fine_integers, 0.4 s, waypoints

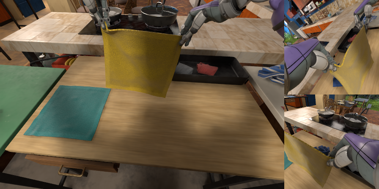R 587 -134 1110, -6 46 -88, 99 15 1, 0, tips 15 40 125, 22 52 126, 5 51 126, -13 47 122. L 610 124 1155, 5 -19 -98, -72 67 -17, 0, tips 15 -41 126, 21 -54 127, 4 -51 127, -13 -47 122. Base. Head 0 49. Camera 166 0 1307, 66 0 -75, 0 -100 0
58733,-13386,110950,-17898,-20754,-4522,0,1502,3976,12521,2245,5189,12616,463,5068,12593,-1279,4712,12154,60983,12364,115487,12167,-28484,3124,0,1513,-4075,12607,2105,-5360,12658,413,-5079,12693,-1272,-4655,12185,0,0,0,14,8496

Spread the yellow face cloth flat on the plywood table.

60640,-14752,112860,-19154,-21446,-3872,0,1776,6551,11438,1971,3691,11996,498,4323,12258,-1278,4705,12154,62756,11648,114307,13816,-27492,3125,0,1801,-6998,11461,1959,-3761,12029,483,-4088,12197,-1273,-4652,12187,6,7,0,24,8491
